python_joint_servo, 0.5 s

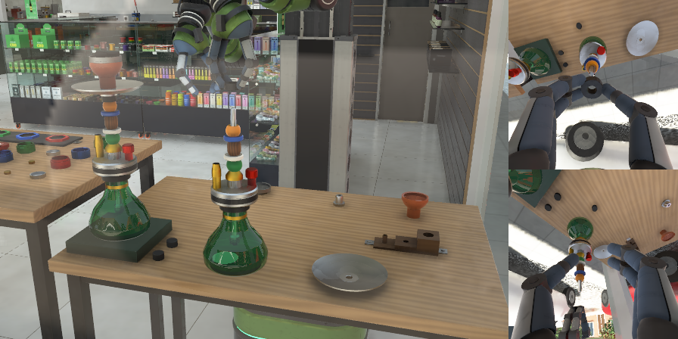R joints -3 1 123 -7 -83 -136, 532 -162 1075, 17 35 -92, -84 55 5, 41, tips 0 -30 145, 12 28 147, -12 28 147. L joints -29 52 51 -41 -106 -92, 686 -36 1117, 0 0 -100, 34 94 0, 22, tips 0 20 145, 12 -19 146, -12 -20 146. Torso joints 757. Base. Camera 1701 315 1277, -91 -27 -31, -29 96 0
right.servo_j([-0.060, 0.025, 2.145, -0.128, -1.440, -2.382])
right.gripper.move(0.041)
right.move_thumb(0.000, -0.030, 0.145)
right.move_index(0.012, 0.028, 0.147)
right.move_middle(-0.012, 0.028, 0.147)
left.servo_j([-0.508, 0.914, 0.892, -0.720, -1.855, -1.599])
left.gripper.move(0.022)
left.move_thumb(0.000, 0.020, 0.145)
left.move_index(0.012, -0.019, 0.146)
left.move_middle(-0.012, -0.020, 0.146)
torso.move(0.757)
base.move(0.000, 0.000, 0.000)

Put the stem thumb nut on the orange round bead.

right.servo_j([-0.124, -0.037, 1.953, -0.212, -1.075, -2.048])
right.gripper.move(0.123)
right.move_thumb(0.000, -0.072, 0.145)
right.move_index(0.012, 0.071, 0.146)
right.move_middle(-0.012, 0.071, 0.146)
left.servo_j([-0.506, 0.897, 0.833, -0.707, -1.796, -1.549])
left.gripper.move(0.007)
left.move_thumb(0.000, 0.010, 0.142)
left.move_index(0.012, -0.011, 0.144)
left.move_middle(-0.012, -0.009, 0.143)
